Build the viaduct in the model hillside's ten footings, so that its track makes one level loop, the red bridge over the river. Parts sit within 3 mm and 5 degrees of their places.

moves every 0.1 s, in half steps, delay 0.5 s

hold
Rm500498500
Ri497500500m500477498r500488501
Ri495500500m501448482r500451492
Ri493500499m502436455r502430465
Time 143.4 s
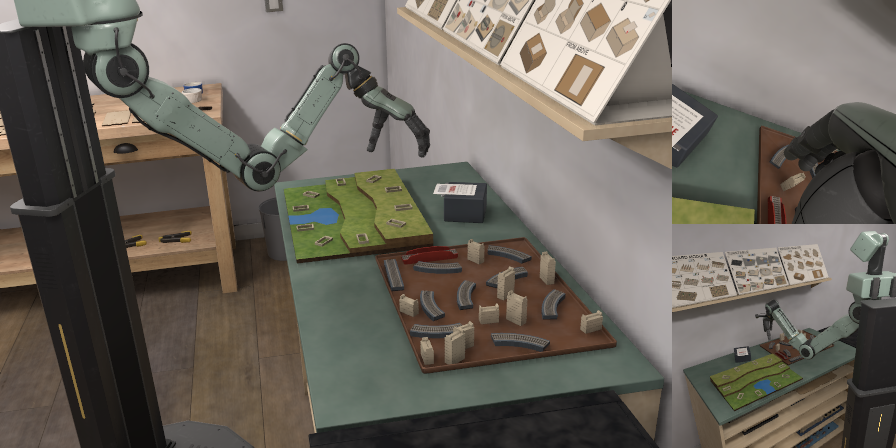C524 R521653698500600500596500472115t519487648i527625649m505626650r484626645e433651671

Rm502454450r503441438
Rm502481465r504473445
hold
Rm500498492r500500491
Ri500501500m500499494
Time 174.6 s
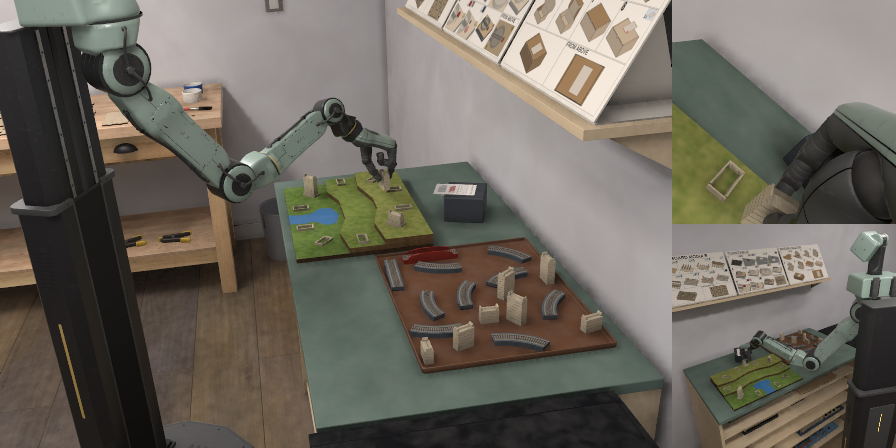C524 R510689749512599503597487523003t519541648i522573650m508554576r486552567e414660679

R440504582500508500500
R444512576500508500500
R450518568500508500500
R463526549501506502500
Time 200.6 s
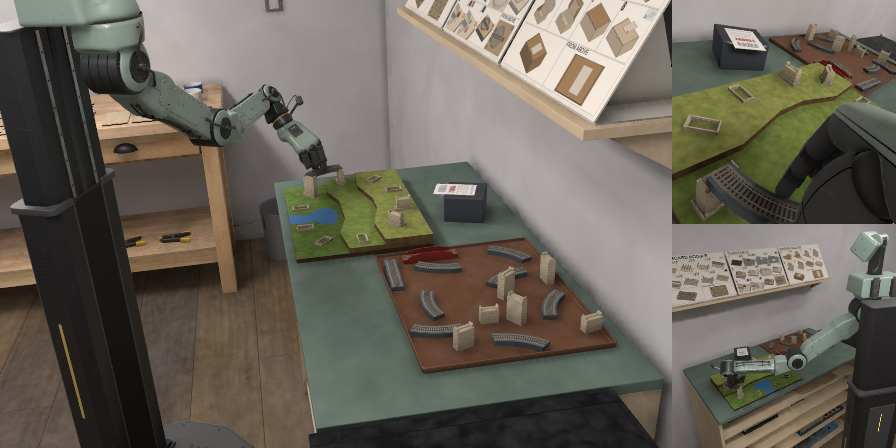C524 R465694781527595516556498417013t520533648i520578650m508554578r486551570e399637715

Rt500499500i500501500
R502498499t500499500i500501500
R502494499t500497500i499504500
R500492500t500495500i499506500m500500502r500499503
R501486497m500501504r500499506
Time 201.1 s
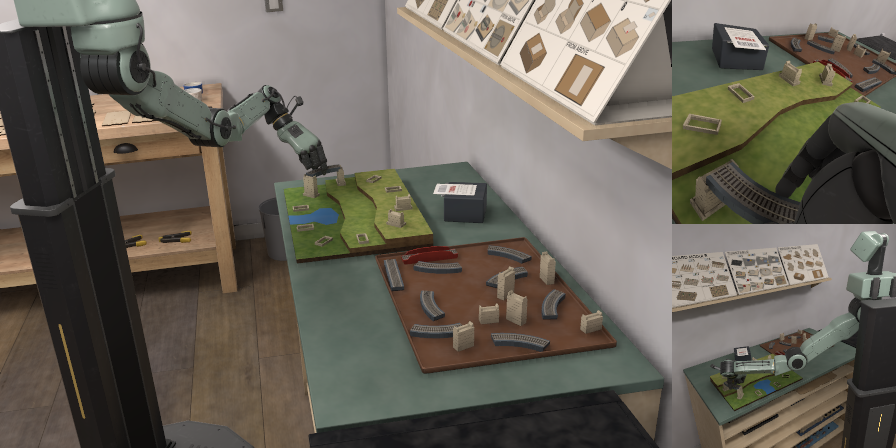C524 R465695781527595516556498417016t520531648i521579650m508554578r486551570e399637715

R505472488m500499508r500499507
R513462469500502500500i500501500r500499506
R528472441500506500500t499500500m500500503
R539486417501510502500m500500503r500499502
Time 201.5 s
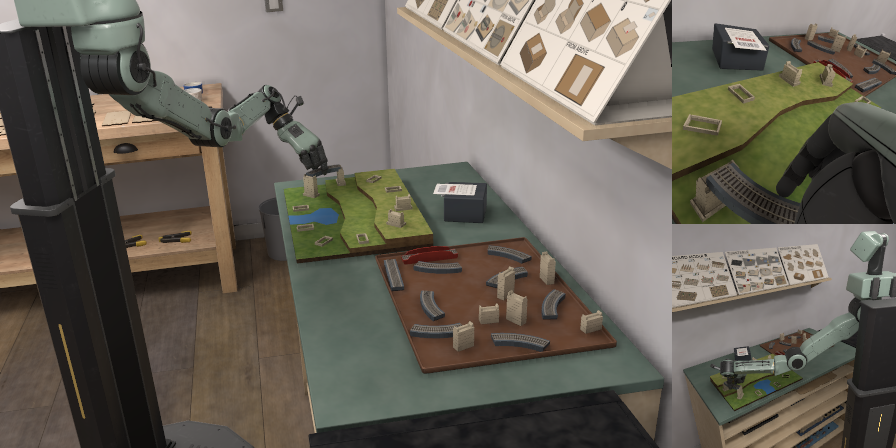C524 R466694781527595516556498417020t520528649i520583650m508554579r486550571e399637715

R544496405501510502500
R545502402500510500500
R544504400500510500500m500500502
R542504401502510499500
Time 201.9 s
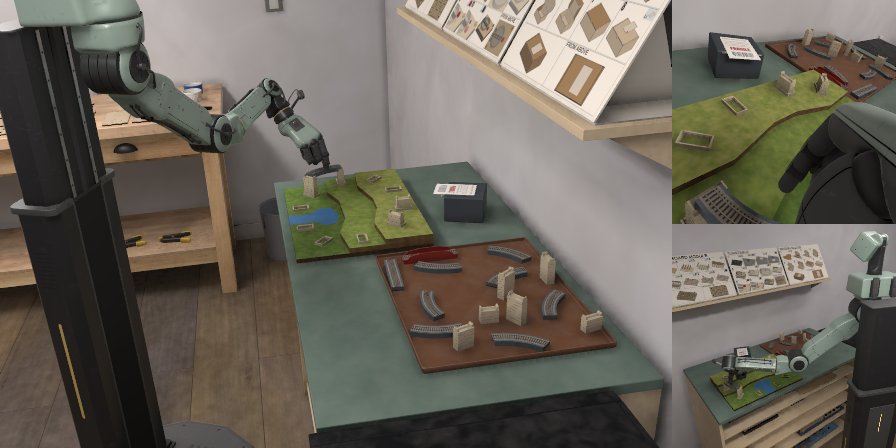C524 R469688774527595516554498416024t520526648i520586650m508553586r486549578e400643710

R540504401501512497500
R540504401499512498500
R540504401498510501500
R540504401498510501500
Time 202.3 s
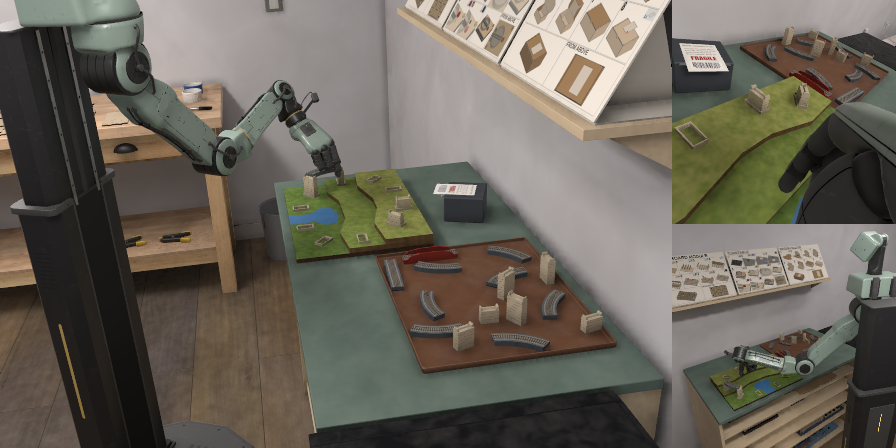C524 R479687753527595515548500412024t519526648i520586650m508552589r486548579e403654697

R538504400498510501500
R536504401496510501500
R536502401497510503500
R536504401495510506500
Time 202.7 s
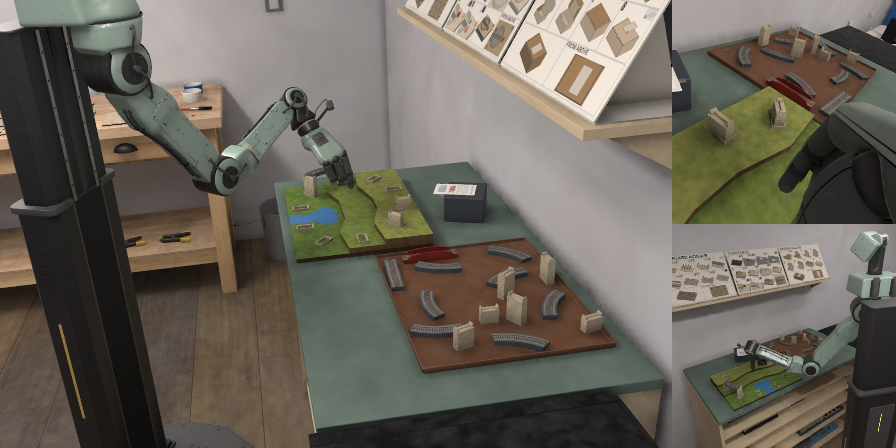C524 R488688730528595514541501409024t519526648i520586650m508552590r486548579e406661684

R538504400495510506500
R536504401494510506500
R534502401494510508500
R533502399496512508500
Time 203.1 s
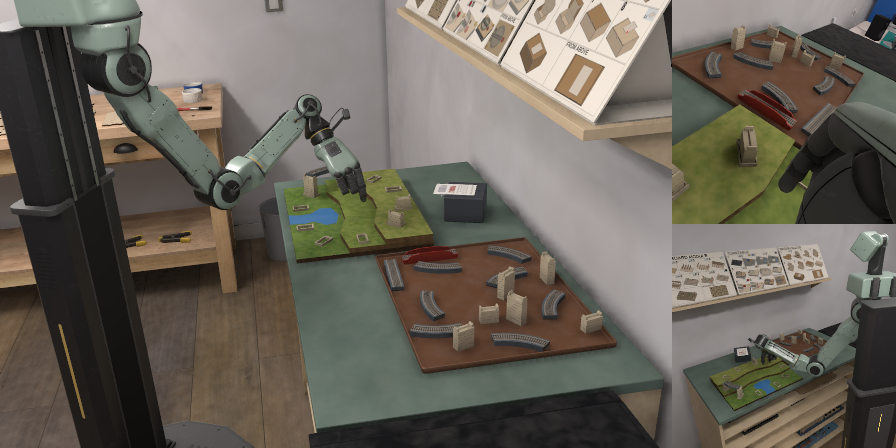C524 R496689708527596511534501406024t519526648i520586650m508552590r486548579e408665674

R533502399496512508500
R533504399496510508500
R533504397496510508500
R531502398496510508500
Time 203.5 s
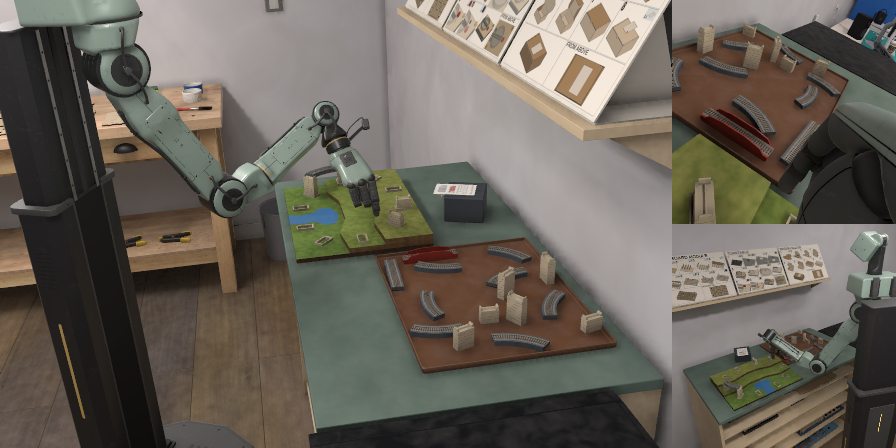C524 R504690685522597506527499404024t519526648i520586650m508552590r486548579e412666666

R529502399498510507500
R528502397498510507500
R528502397498510507500
R527504397498510507500
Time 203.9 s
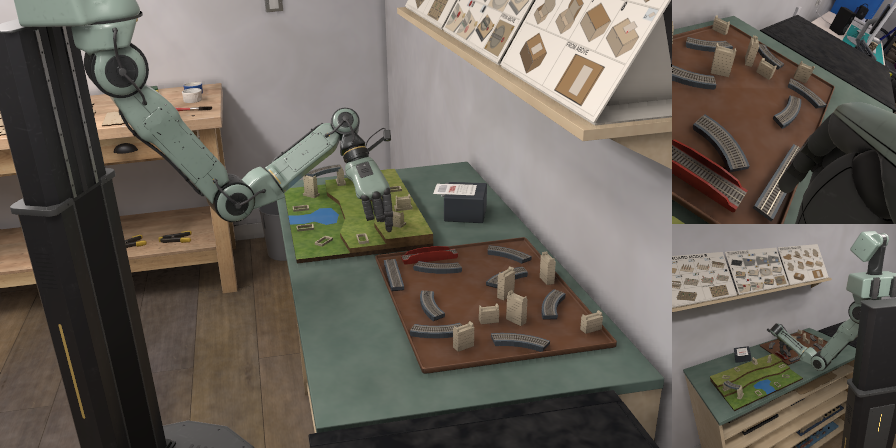C524 R512691662516599502519499402024t519526648i520586650m508552590r486548579e418665658

R527504397499510504500
R527502397499510503500
R524502396499510503500
R522504397499510504500
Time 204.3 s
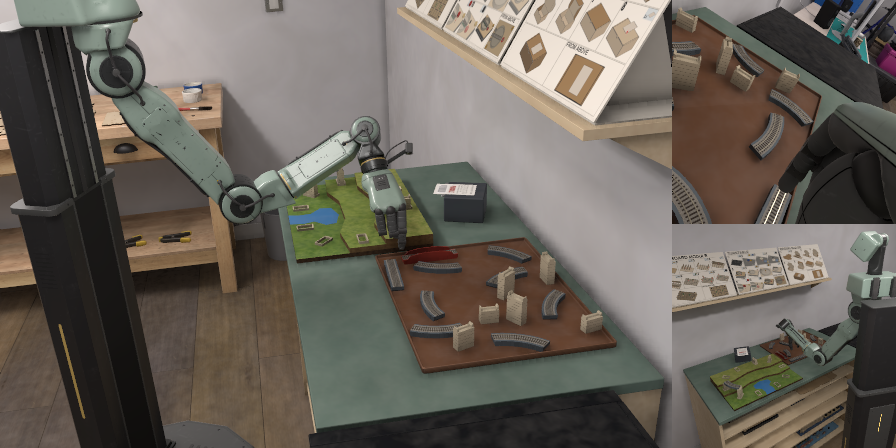C524 R518691639510599500511499401024t519526648i520586650m508552590r486548579e425663650

R524502396499508504500
R524504396499508503500
R520512397499510503500
R520522402499510503500
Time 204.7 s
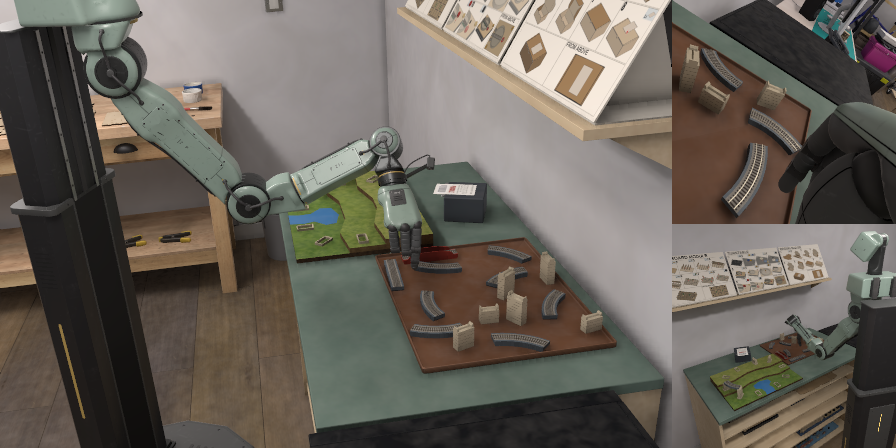C524 R524692616506600500504499400024t519526648i520586650m508552590r486548579e432659641

R518536417499508503500
R513546435499506503500
R506550460498504501500
R503546484
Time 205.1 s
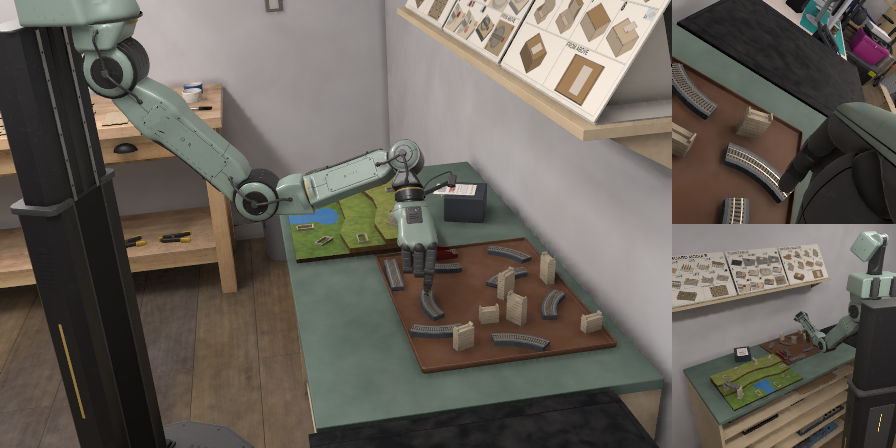C524 R528694592502600500497500400024t519526648i520586650m508552590r486548579e440652631

R501526497
hold
hold
R501512502
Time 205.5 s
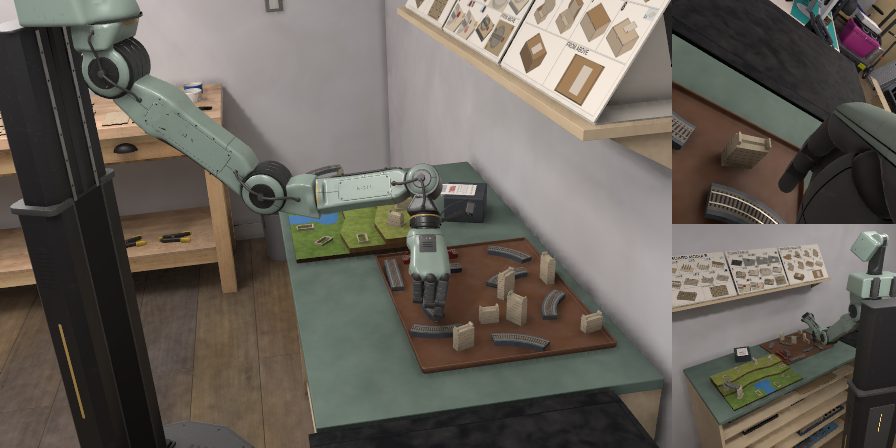C524 R531704577499600500492500400024t519526648i520586650m508552590r486548579e445646624

R500524500
R500526500
R500520500
R499510503
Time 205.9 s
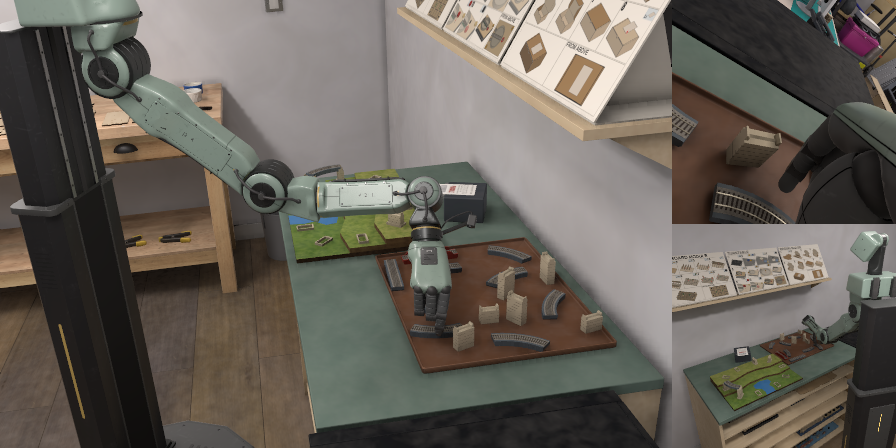C524 R531707577500600499492499400024t519526648i520586650m508552590r486548579e445646624

hold
R500504500500502500500
R500504500
hold
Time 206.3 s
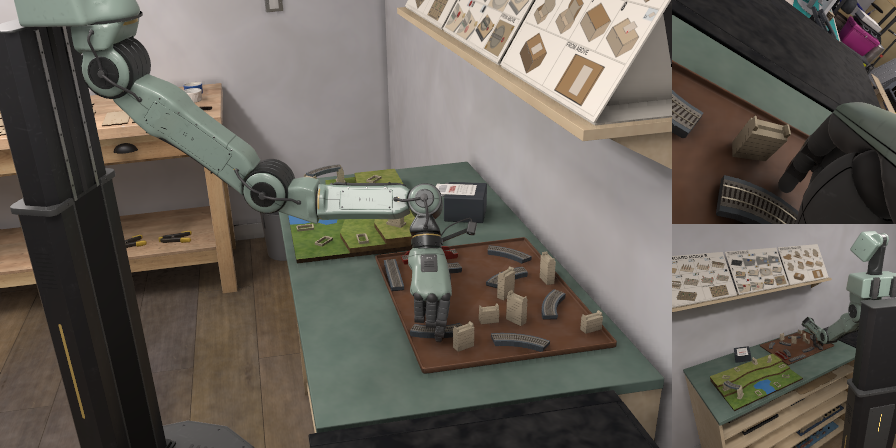C524 R532712577500600499492499400024t519526648i520586650m508552590r486548579e446645624

Rt501501500i500499500
Rt501504500i500495500
hold
Ri501495500
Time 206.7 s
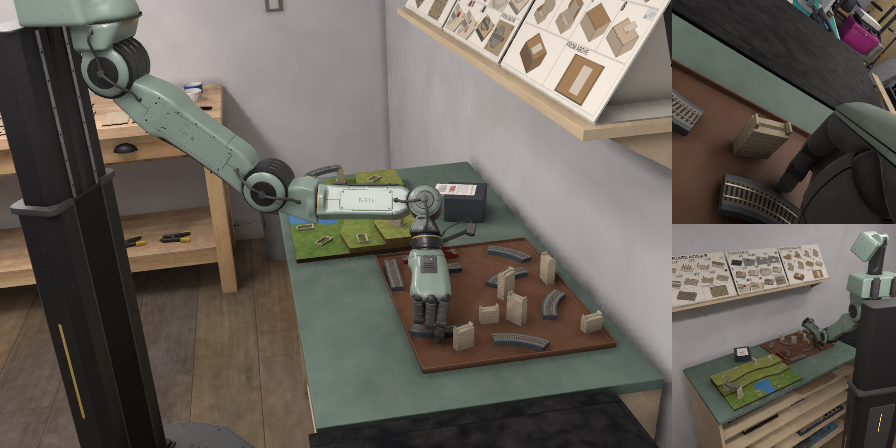C524 R531712577500600499491499400023t519527648i520586650m508552590r486548579e446645624

Rt500504500i501495500
Ri501495500
Rt500504500i500494500
R498502501t500504500i500494500
R499480503t500499500i500498499
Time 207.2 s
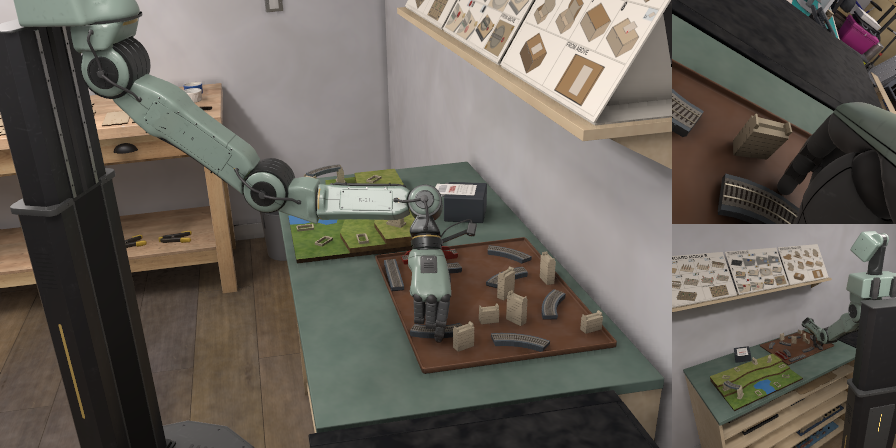C524 R531712577501600499491499400019t519529648i520582650m508552590r486548579e446645624

R500456508500498500500t501504499i501494498m500500499
R501438529500490500500t501510498i502490497m500499496r500500497
R500436554500484500500t501514497i502488497r500500496
R502448579500478500500m500500496
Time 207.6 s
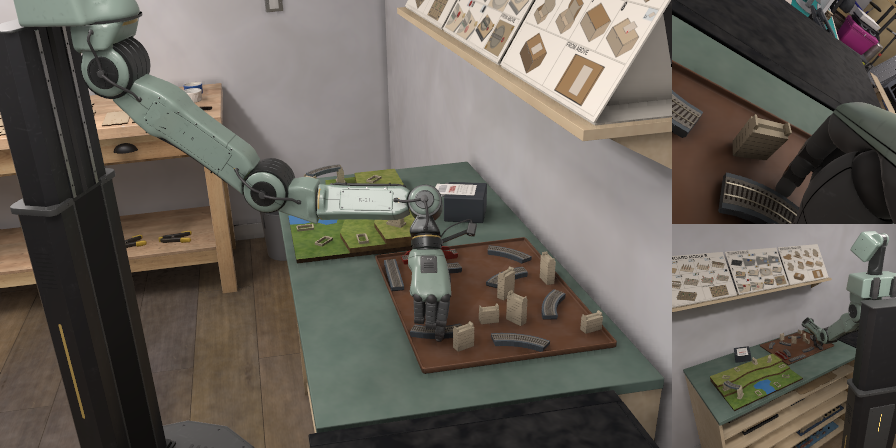C524 R531712577501600499491499400014t519532649i520579651m508552590r486548579e446645624

R502464594501472502500t501513497i502488497m500500496r500500497
R502480600501470502500m500500496r500500497
R501486602500470500500m500500496r500501497
R499490603500470500500i501488497m500500496r500501497
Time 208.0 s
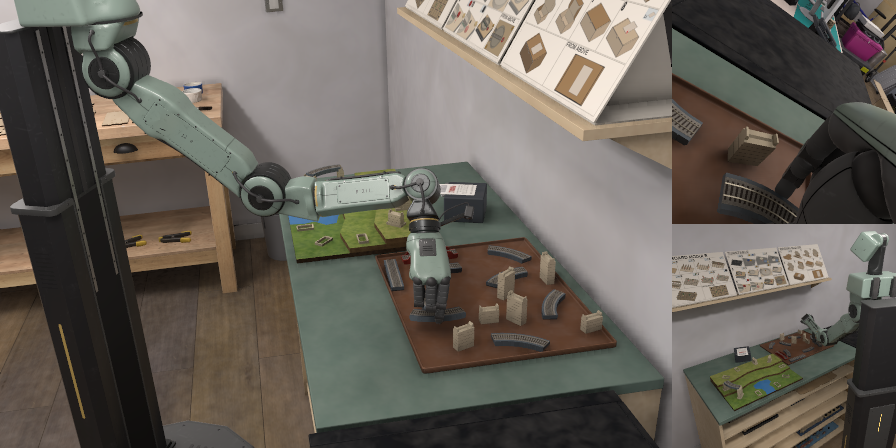C524 R532700583501600499498499400012t520533649i521577650m508552587r486548577e442649627

R498492601500470500500m500500496r500501497
R498494601502470499500
R498494601503470501500m500501497r500501497
R498494599501470502500
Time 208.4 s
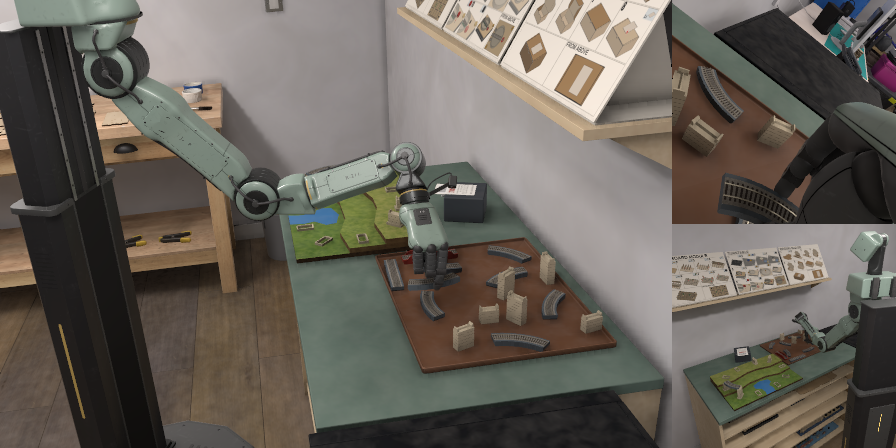C524 R532694605501600498520498402012t520533649i522577650m508552582r486548573e437655636

R496494600500472500500
R496492602502472499500m500501499r500502499
R496492602502470499500
R494494600502470499500
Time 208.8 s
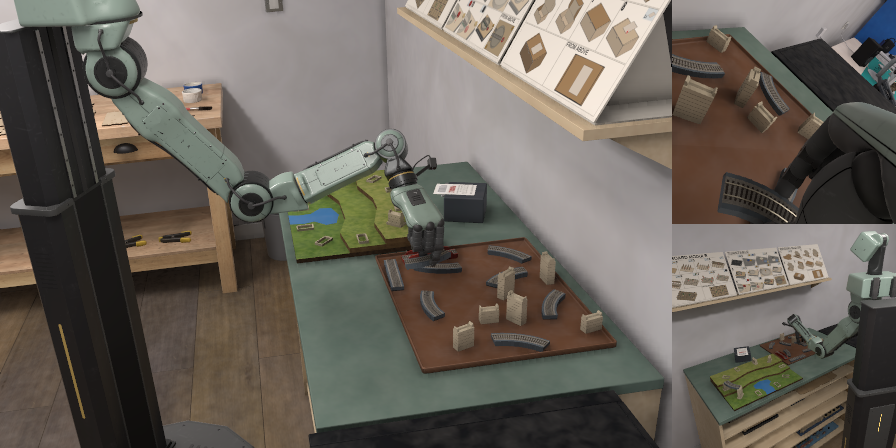C524 R531692628502600499542498409012t520533649i521577650m509552578r486550570e431659645

R493494599503470501500
R493492599503470501500
R492492601502470499500
R492492601502470499500
